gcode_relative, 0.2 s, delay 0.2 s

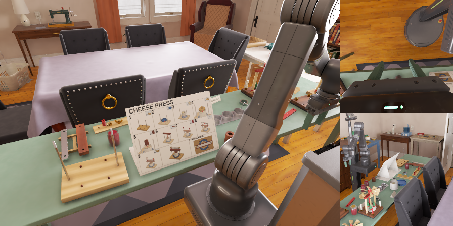R 117 -424 245, 0 0 -100, -1 100 0, 70. Base. Camera -232 375 731, 75 -35 -56, -42 -91 1

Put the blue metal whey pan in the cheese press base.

G91 G1 X55.7 Y17.7 Z-8.1 A-0.1 B-0.3 C2.6 S22.5
